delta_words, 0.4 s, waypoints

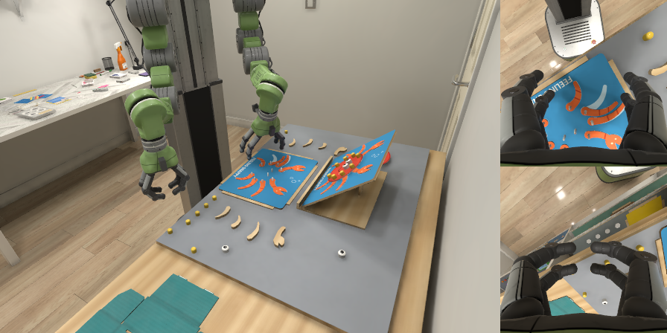R -263 506 694, 0 100 0, 87 0 49, 19, tips 18 -17 130, 18 17 130, -18 17 131, -18 -18 131. L 10 524 965, -15 94 30, 90 1 43, 121, tips 18 68 147, 18 -68 147, -18 -57 149, -18 71 145. Base. Camera 580, -3 53 85, 100 6 0

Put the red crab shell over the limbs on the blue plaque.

R right 0 tipaway 0t500500500i500500500m500500500r500500500 L right 155 up 3 near 14 tipnear 7 cw 23 tipright 2t500500500i500500500m500489498r500497501 B500500500
